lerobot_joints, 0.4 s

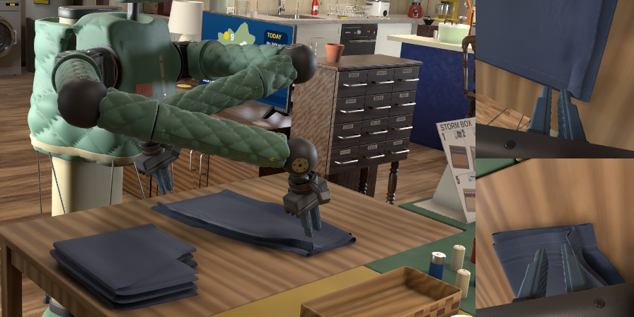R joints 96 45 -106 88 108 -61 50, 894 -237 65, 9 36 -93, -22 -90 -37, 19. L joints 99 -9 -104 110 -82 93 -77, 435 -252 62, 9 35 -93, -22 -91 -36, 10. Torso joints 572. Base. Camera 1677 -1735 694, -54 80 -27, 81 58 7
{"right_j1.pos": 95.8, "right_j2.pos": 45.5, "right_j3.pos": -105.6, "right_j4.pos": 87.8, "right_j5.pos": 107.9, "right_j6.pos": -61.3, "right_j7.pos": 50.1, "right_grip.pos": 17, "left_j1.pos": 99.3, "left_j2.pos": -9.2, "left_j3.pos": -103.8, "left_j4.pos": 109.8, "left_j5.pos": -81.9, "left_j6.pos": 93.5, "left_j7.pos": -76.6, "left_grip.pos": 9, "t1.pos": 572.0, "forward.pos": 0.0, "left.pos": 0.0, "turn_left.pos": 0.0}

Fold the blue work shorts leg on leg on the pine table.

{"right_j1.pos": 97.2, "right_j2.pos": 41.3, "right_j3.pos": -108.6, "right_j4.pos": 86.4, "right_j5.pos": 103.7, "right_j6.pos": -65.5, "right_j7.pos": 54.7, "right_grip.pos": 11, "left_j1.pos": 96.9, "left_j2.pos": -4.4, "left_j3.pos": -103.1, "left_j4.pos": 113.6, "left_j5.pos": -86.3, "left_j6.pos": 87.5, "left_j7.pos": -76.8, "left_grip.pos": 3, "t1.pos": 572.8, "forward.pos": 0.1, "left.pos": -0.2, "turn_left.pos": 0.0}
